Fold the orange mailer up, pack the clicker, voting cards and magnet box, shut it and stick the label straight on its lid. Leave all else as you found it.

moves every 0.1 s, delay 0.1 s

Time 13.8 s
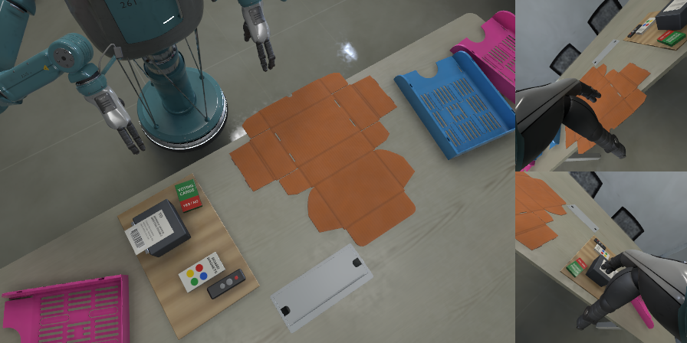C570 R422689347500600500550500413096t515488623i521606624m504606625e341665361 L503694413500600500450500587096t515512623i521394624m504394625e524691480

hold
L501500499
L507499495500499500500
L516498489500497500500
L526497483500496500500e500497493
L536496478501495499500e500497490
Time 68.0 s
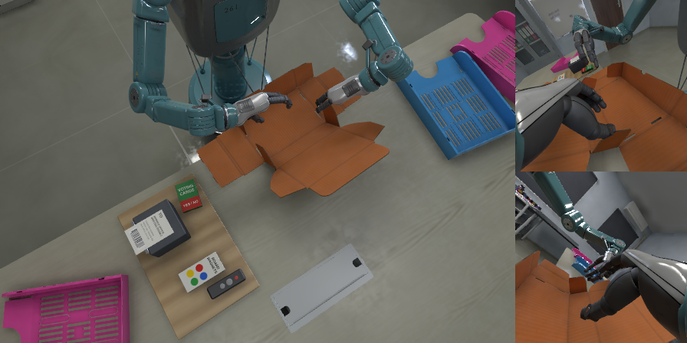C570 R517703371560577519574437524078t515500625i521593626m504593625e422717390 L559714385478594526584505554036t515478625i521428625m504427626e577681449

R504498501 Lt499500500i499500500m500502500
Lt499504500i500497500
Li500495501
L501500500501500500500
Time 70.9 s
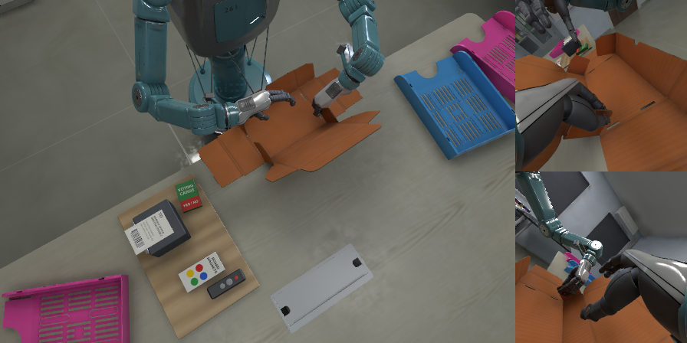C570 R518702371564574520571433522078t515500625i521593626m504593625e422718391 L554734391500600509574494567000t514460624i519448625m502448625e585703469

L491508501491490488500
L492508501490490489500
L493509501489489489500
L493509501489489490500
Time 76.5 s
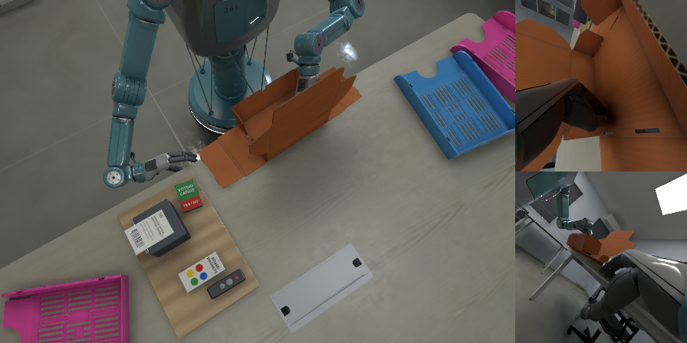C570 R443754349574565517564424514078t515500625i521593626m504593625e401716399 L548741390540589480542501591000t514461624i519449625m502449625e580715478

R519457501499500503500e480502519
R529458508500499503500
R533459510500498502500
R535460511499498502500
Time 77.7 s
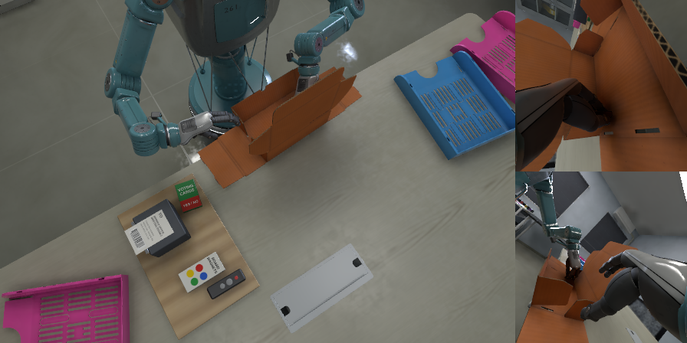C570 R485709362564574519572433520078t515500625i521593626m504594625e404717397 L547741390540589480542502591000t514461624i519449625m502449625e580716478

R552491511
R552491511500499500500
R551490511
R547492505
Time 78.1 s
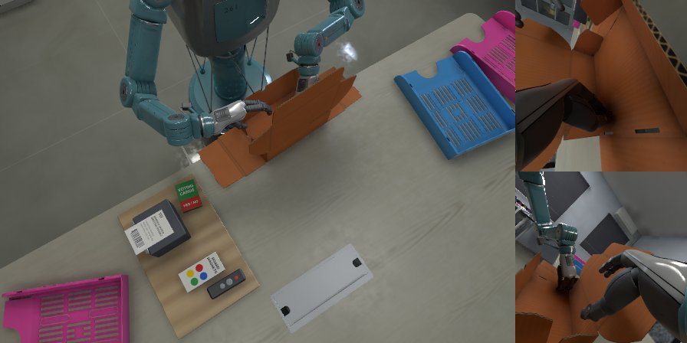C570 R508704367563575520571434522078t515500625i521593626m504594625e417717391 L547741390540589480542502591000t514461624i519449625m502449625e580716478

R540495496500500499500
R533499484
R526502474
R522503469499500500500
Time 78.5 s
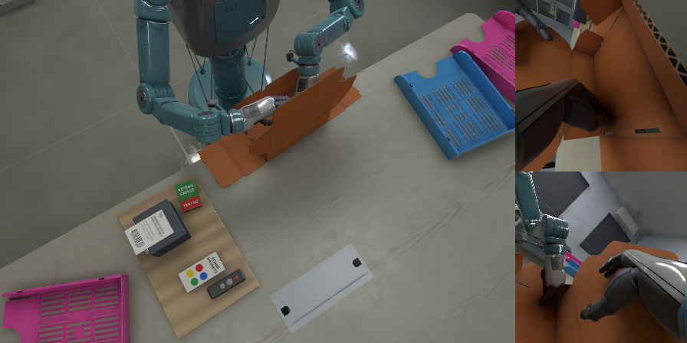C570 R524702364564574521571433522078t515500625i521593626m504593625e431715386 L548741390540589480542502591000t513461624i519449625m502449625e580716478

R521502469
R515501478
hold
R492501510m498501500
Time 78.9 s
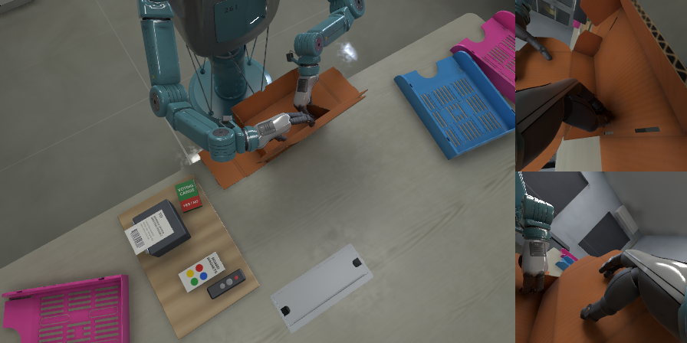C570 R531703354564574521571433523078t515500625i521593626m505593625e439710383 L547741390540589480542501591000t513461624i519449625m502449625e580716478

R479500529
R470500537e459517516
R466500536501500500500
R461501521501500500500
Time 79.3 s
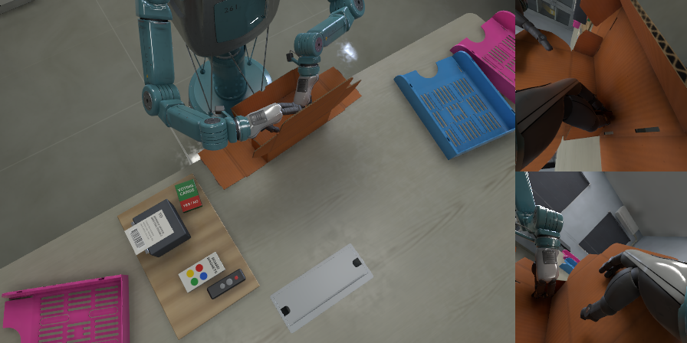C570 R522702366564574519571433523078t515500625i521593626m503594625e424716388 L547741390540589480542502591000t514461624i519449625m502449625e580716478

R455503502m501500500
R451505489501501500500
R450506484
R450507483500501500500
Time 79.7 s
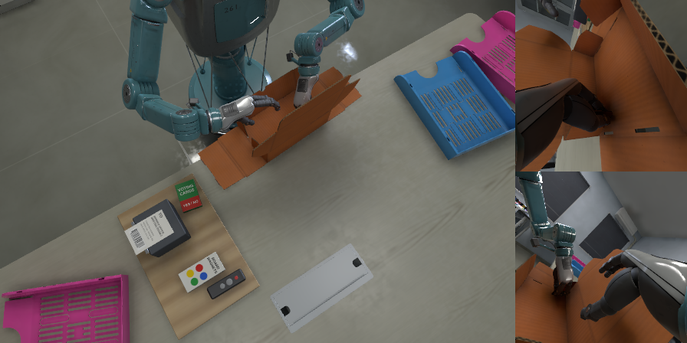C570 R502703366564574519571433521078t515500625i521593626m504594625e409716394 L547741390540589480542502591000t514461624i519449625m502449625e580716478

R450508483
R453516485500501500500
R457526487501502499500
R460533488501502498500
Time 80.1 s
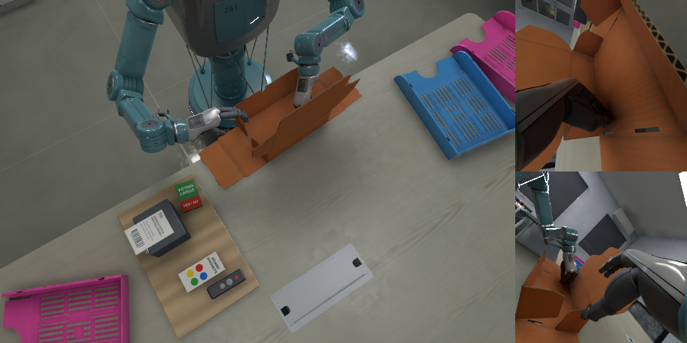C570 R482709359565573518571432520078t515500625i521593626m504594625e399716400 L547741390540589480542502591000t514461624i519449625m502449625e580716478

R461536488501501498500
R462538488501501498500
R463538489501502498500
R462538489501502498500
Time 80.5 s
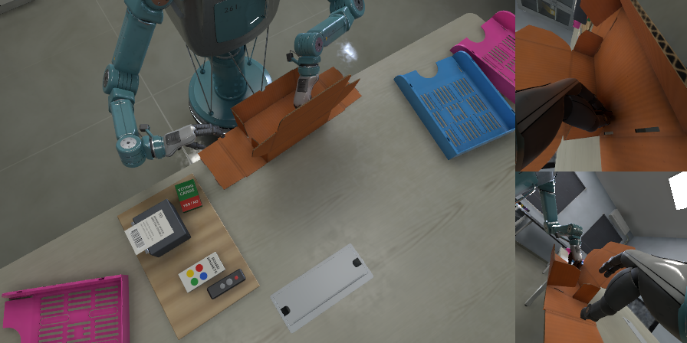C570 R465724354569570517568429517078t515500625i521593626m504594625e396718405 L547741390540589480542502591000t514461624i519449625m502449625e580716478

R462538489500501499500
R463538489500501499500
R465538489501502498500
R473540493501501498500
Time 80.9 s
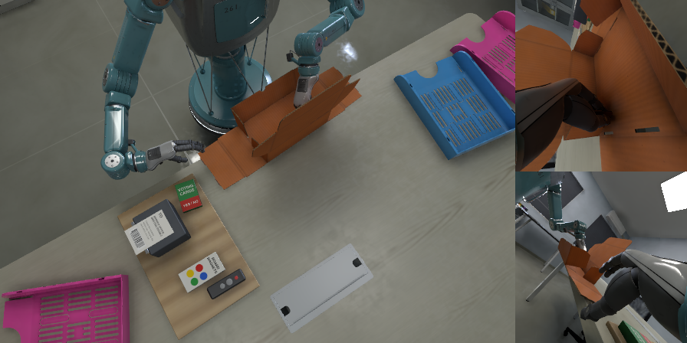C570 R449740350572568516566426515078t515500625i521593626m504594625e397717403 L547741390540589480542502591000t514461624i519449625m502449625e580716478

R483541498500499498500
R496537505500498499500
R506530509501498499500
R516522514501498500500
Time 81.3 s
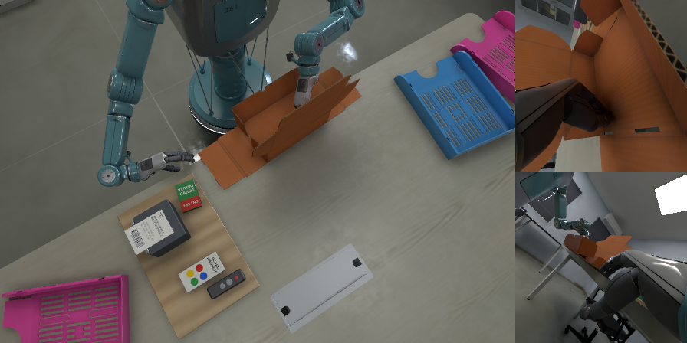C570 R443755350575564517563423515079t515500625i521593626m504597625e404717397 L547741390540589480542502591000t514461624i519449625m502449625e580716478

R523509516m500498500
R518502513e493511520
R508499505e495503509
hold
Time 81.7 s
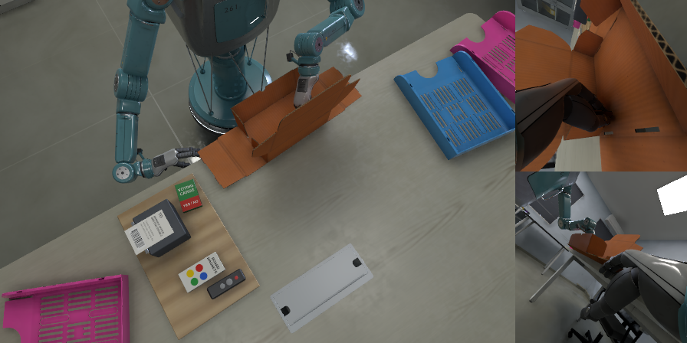C570 R450759356574564518562423515078t515500625i521593626m504593625e403721404 L547741390540589480542502591000t514461624i519449625m502449625e580716478

hold
R502485499500498500500
R504469498500497500500
R505463499500497500500
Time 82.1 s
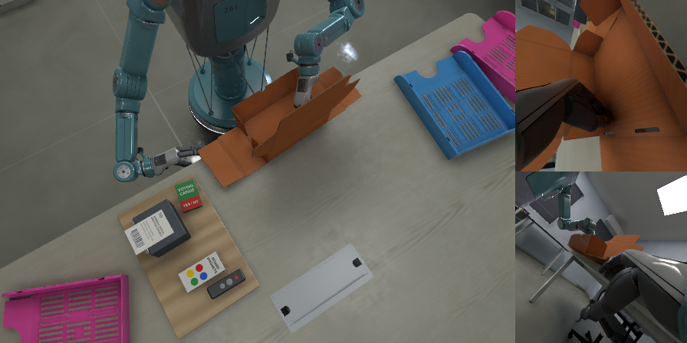C570 R451754356574564519562423516078t515500625i521593626m504593625e401721405 L547741390540589480542502591000t514461624i519449625m502449625e580716478

R507463500501498499500m500501500
R511465503501499498500
R515467505501499496500
R518471508502500494500
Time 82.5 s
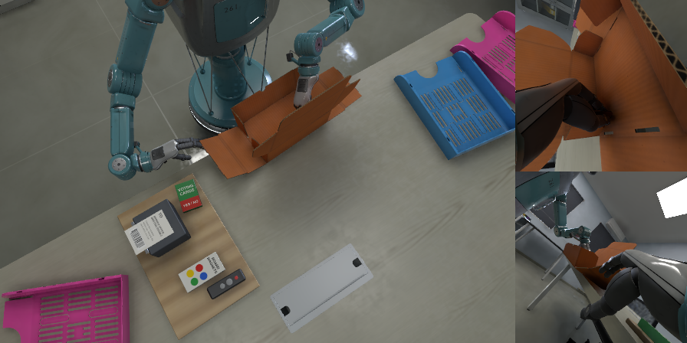C570 R455739357575563522560422517077t515500625i521593626m504593625e398721407 L547741390540589480542502591000t513461624i519449625m502449625e580716478

R520474509503501493500
R518480509506503495500m500502500e499506512
R516486508510506496500
R513492507514508498500
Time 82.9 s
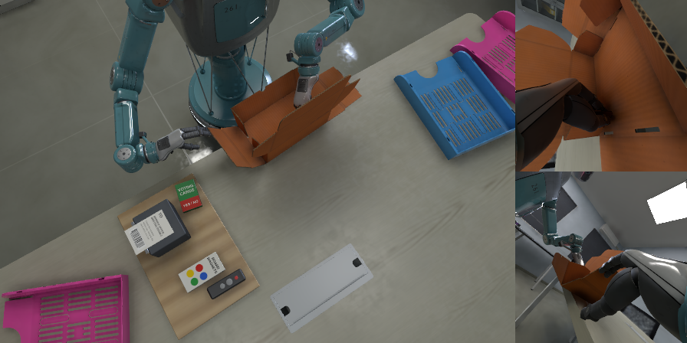C570 R463728361580556523555417510078t515500625i521592626m504594625e398724413 L547741390540589480542502591000t514461624i519449625m502449625e580716478

R511495506515509498500m500499500
R510496506516510499500i500502499
R510496507516510499500
R510496507516510499500
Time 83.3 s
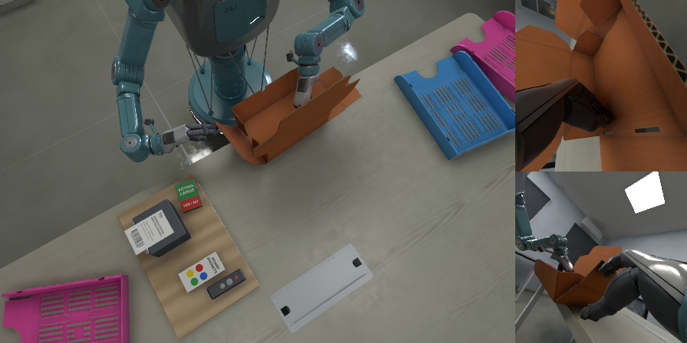C570 R468725364584549524553417483077t515500625i521592625m504594625e397727422 L547741390540589480542502591000t514461624i519449625m502449625e580716478

R510496507516510499500i500503500
R510496507516510499500
R511496509515509498500
R512496515509502496500
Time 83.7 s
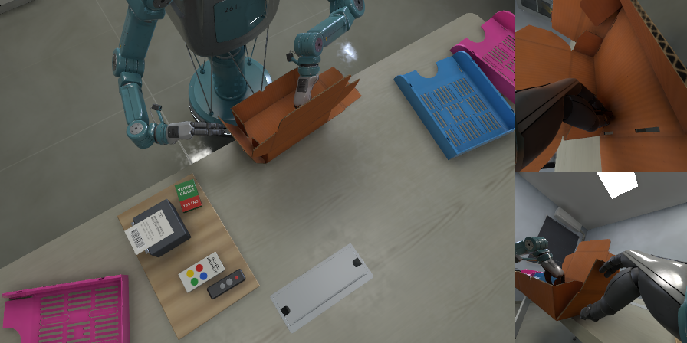C570 R472723367588542522547423456078t515500625i521594625m504593625e395728432 L547741390540589480542502591000t514461624i519449625m502449625e580716478

R513495522502495494500
R515495526498494492500e509506512
R518496526498496491500i500499500e511507515
R523499523499499493500
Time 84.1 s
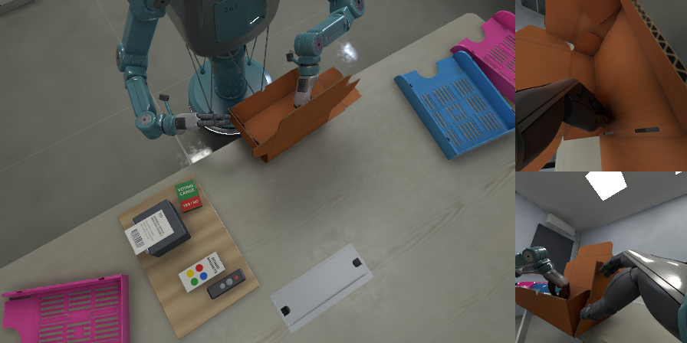C570 R478720377591532527542421455079t515500625i521595625m504593625e399731438 L547741390540589480542502591000t514461624i519449625m502449625e580715478

R526501518499501496500i500498500
R528503508499501502500
R528505497499500509500i501499500
R526505490498499515500
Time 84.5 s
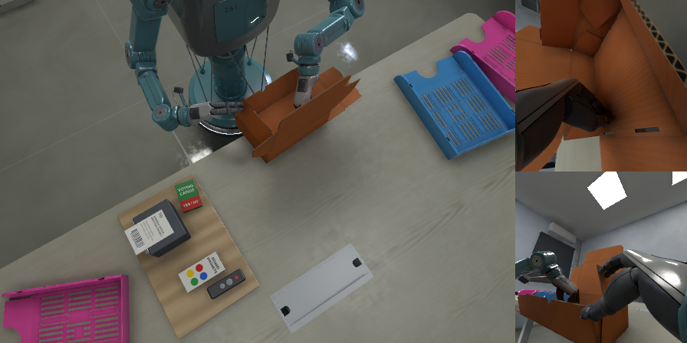C570 R489721383591531526540419456078t515500625i521594625m504593625e403733439 L547741390540589480542502591000t514461624i519449625m502449625e580715478

R523505488498497517500
R516505490498496518500
R511506495499496519500t499501499
R508506498500496519500
